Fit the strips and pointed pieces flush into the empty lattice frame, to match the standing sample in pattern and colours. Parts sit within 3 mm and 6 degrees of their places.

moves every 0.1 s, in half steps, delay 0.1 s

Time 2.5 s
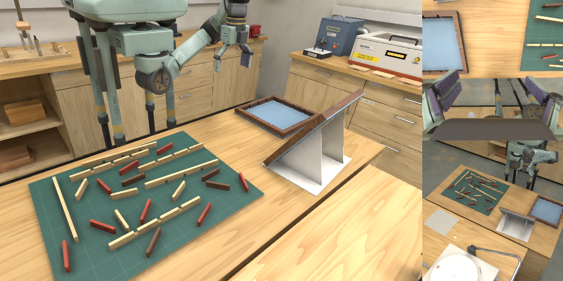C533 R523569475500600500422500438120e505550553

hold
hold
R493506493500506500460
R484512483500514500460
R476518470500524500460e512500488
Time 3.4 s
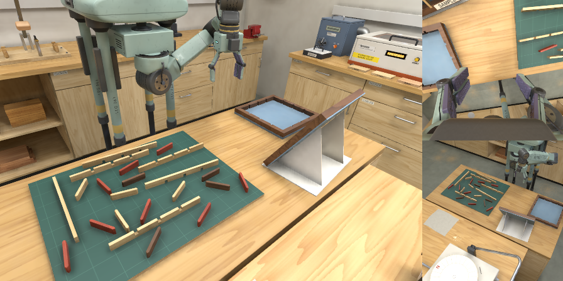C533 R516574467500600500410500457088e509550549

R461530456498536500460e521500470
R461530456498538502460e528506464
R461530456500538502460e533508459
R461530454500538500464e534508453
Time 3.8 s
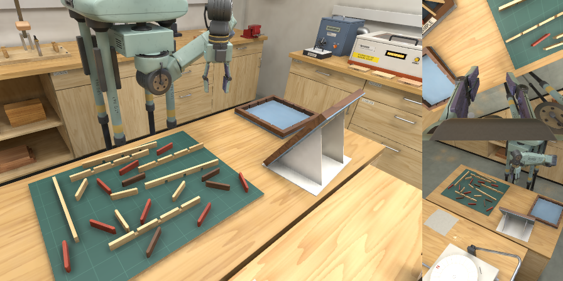C533 R508581458500600500401500483051e514550543

R461530454498536500500e532508451
R459530457498536500500e531510449
R459530457500538500500e528506446
R461530456500538500500
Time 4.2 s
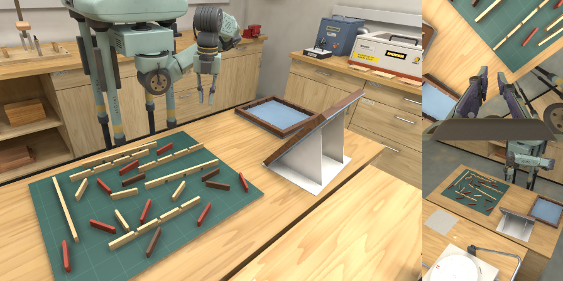C533 R500587448500600500401500510016e521552532

R461530454498538500500
R461530454498538500500
R461530454500536500500
R459532457500536502500e518508435
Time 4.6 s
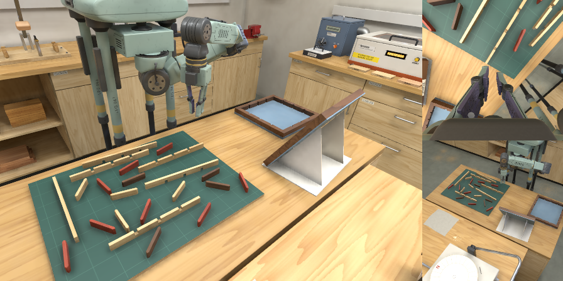C533 R492594439500600500407500537015e527554519

R461532456498538502500e514510436
R461536456498538500500e514512434
R461540456498536500500e511514431
R461548456498534500500
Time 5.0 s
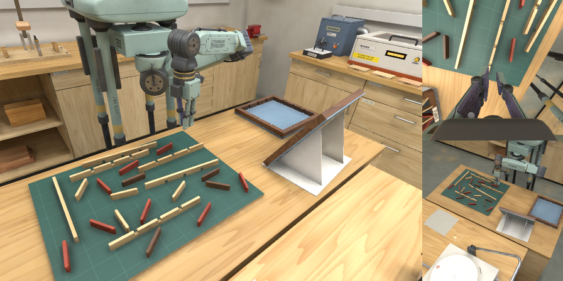C533 R483601429500600500421500561015e531555505

R466554462500532500500
R477552474500524500500
R487542486498512500500
R495524495498504500500
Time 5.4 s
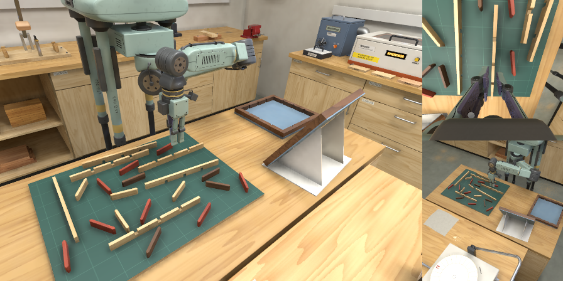C533 R477611421500600501436499577015e533560491

hold
hold
hold
R498508500
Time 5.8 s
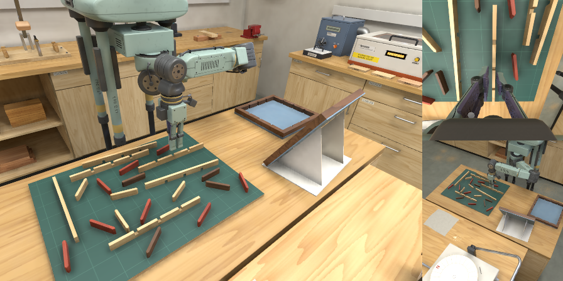C533 R476614421500600500438500578015e533562490

R498518500e498498500
R498528502e500504500
R498532502
R496534501
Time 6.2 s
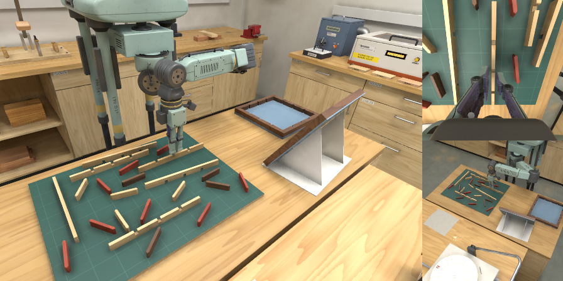C533 R475619421500600500438500578015e533562490

R496532501
R498526500
R500520500
R500514500
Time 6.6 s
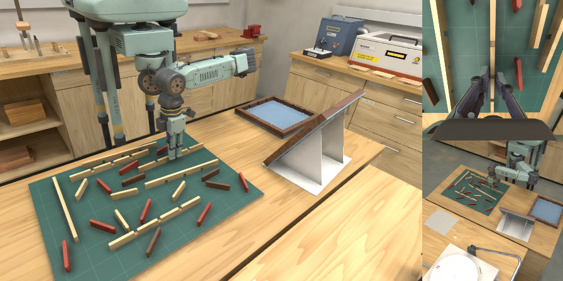C533 R475625421500600500438500578015e534565490

hold
R500502500
R500500500500500498484
hold
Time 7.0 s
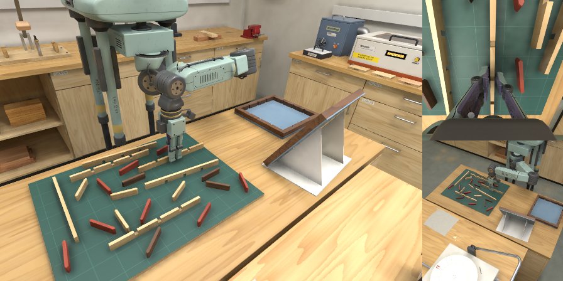C533 R475626421500600500438500578015e534566489

hold
hold
hold
hold
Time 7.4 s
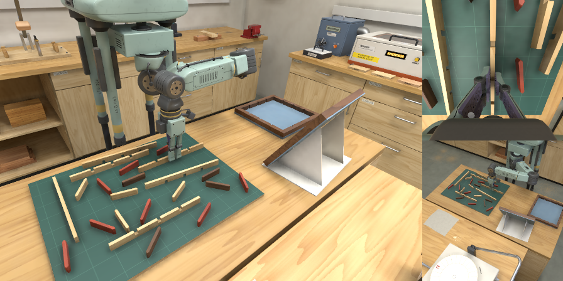C533 R475626421501600500438500578007e534566489

hold
hold
R500480500
R505460503
R530450519e498484545
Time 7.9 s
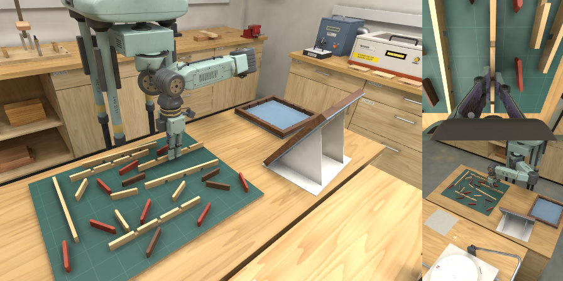C533 R475624421501600500438501578007e534565489

R558454536e501496579
R581468552e502516606
R589486561e498532610
R593498562e490532610
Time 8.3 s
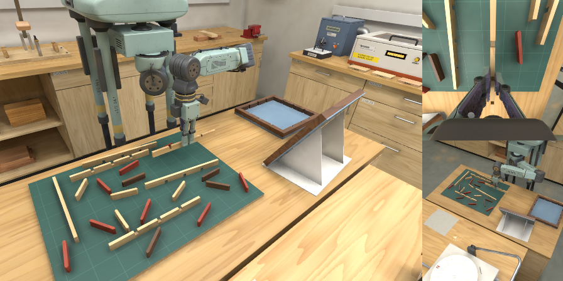C533 R488615430500600499438501578007e534565504

R595502561e481526605
R595502561e469502606
R595500563502498500500e464498598
R595500561e458486589
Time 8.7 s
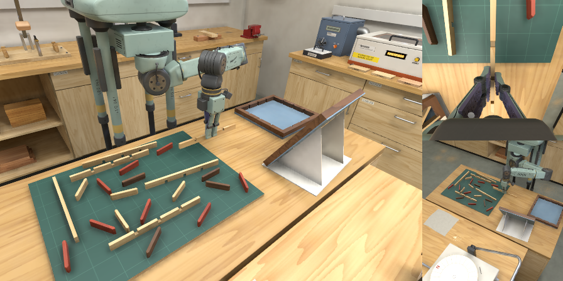C533 R510615445500600500437500578007e528570532

R595502559e458486577
R595500561e462496566
R591500560e471516552
R593500560e474514544
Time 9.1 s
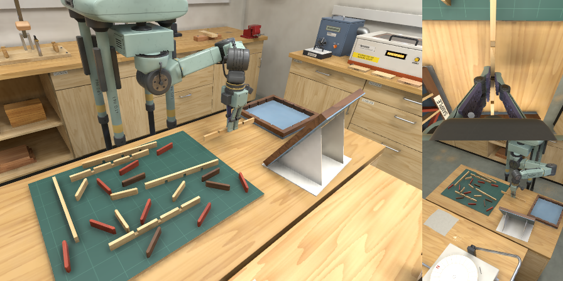C533 R527615456500600500437500578007e521569543

R595500559e469486539
R595500561500498498500e469478532
R595500563e480496524
R593500560e490508514
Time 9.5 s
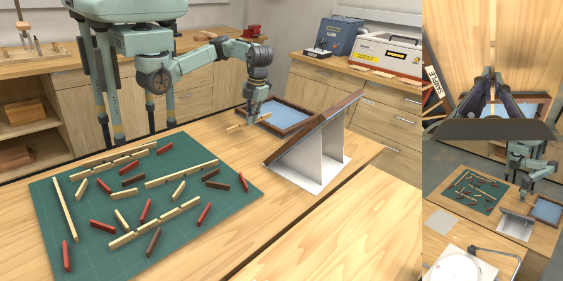C533 R547615469500600500437500577007e515568552

R592500558e497510507
R595500561e502508500
R593500560e504506497
R595502559502498498500
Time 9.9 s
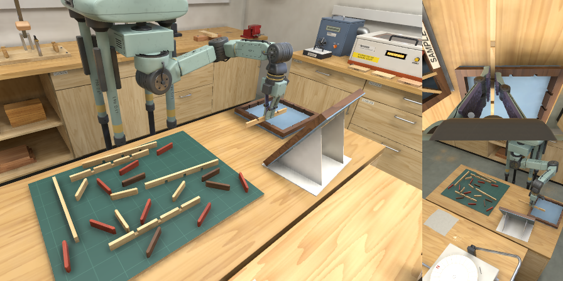C533 R567615483500600500436500577007e513570554

R595502559
R590506554e515506483
R583510551e515502481
R562516539
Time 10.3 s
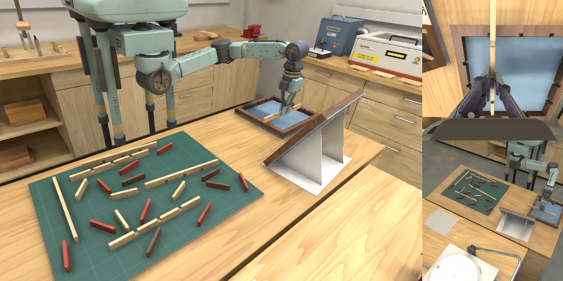C533 R586616495500600500436500577007e516572551

R539520523
R518514509
R506506501
hold
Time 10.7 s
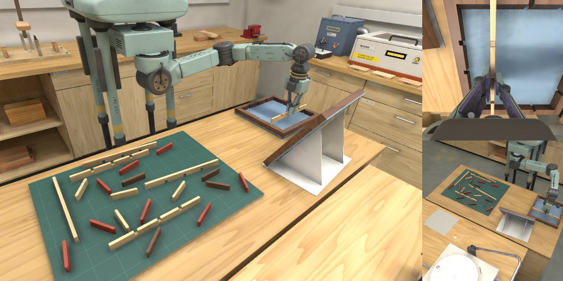C533 R593619500500600500436500577007e518574549

hold
R500504498
R500508498
R500508498
R500506498
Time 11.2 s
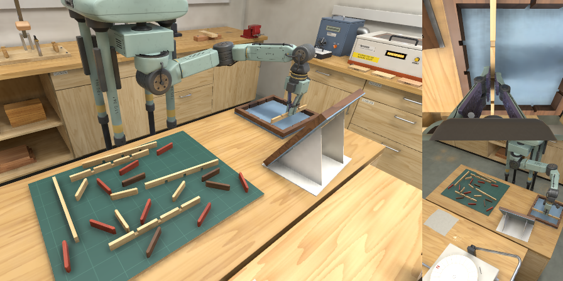C533 R593620500501600500436500577007e518574549

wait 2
R500502500
R500502502
hold
R498502502
R498502500
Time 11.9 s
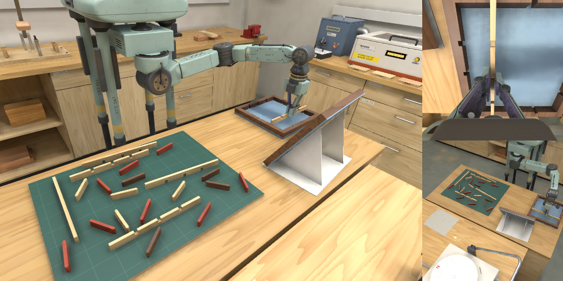C533 R593621500501600500436500577007e518575549

R498502498
R501502496
hold
R502500500
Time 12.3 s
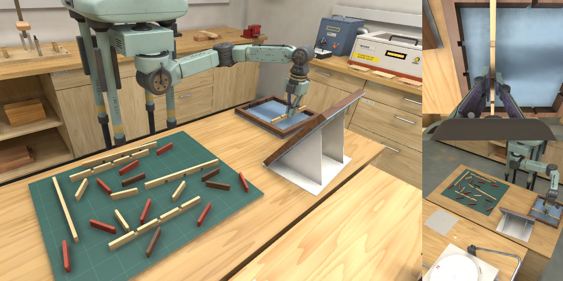C533 R593621500500600501436500577007e518575549

R500500502
R500502502
R500502500
R500502498
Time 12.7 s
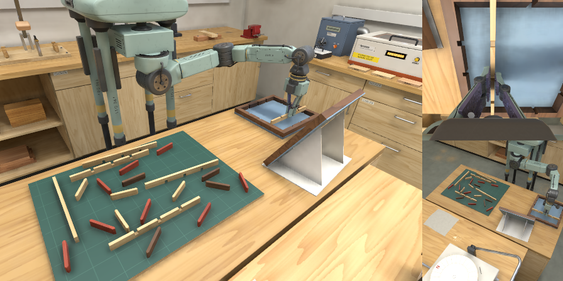C533 R593621500501600500436500577007e518575549

hold
hold
hold
R500506500
R500512500
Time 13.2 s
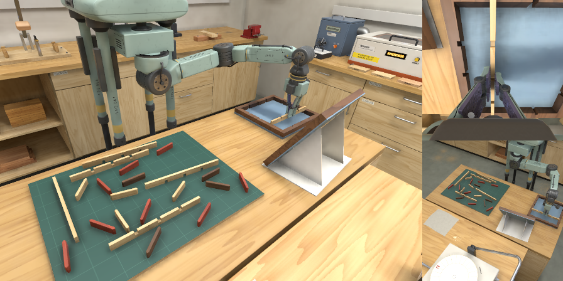C533 R593622500501600500436500577007e518575549

R500514500
R500514500
R500514500
R500512500
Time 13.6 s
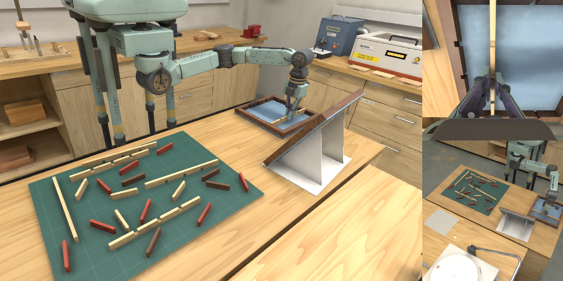C533 R593624500501600500436500577007e518577549

R500508500
R500504500500500500510
R500502500500500500507
hold
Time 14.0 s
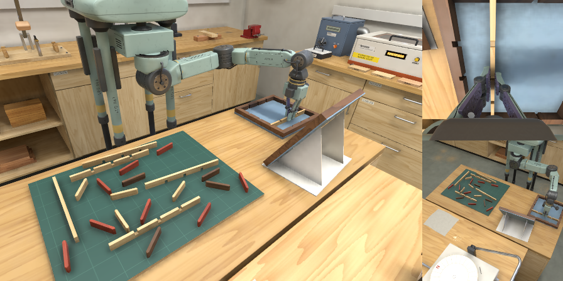C533 R593626500500600500436500577010e518578550

hold
R500496500
R500480500e501480496
R495460497
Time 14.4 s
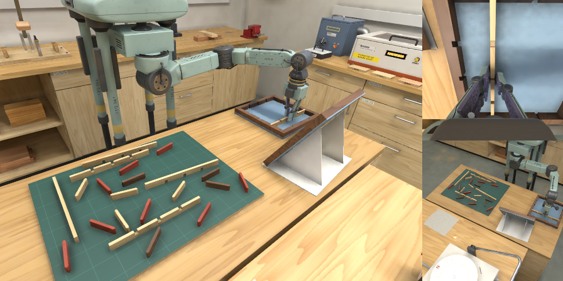C533 R593625500500600500436500577015e518578550

R470450483
R441452468
R420466456e478480523
R407484450e476486525
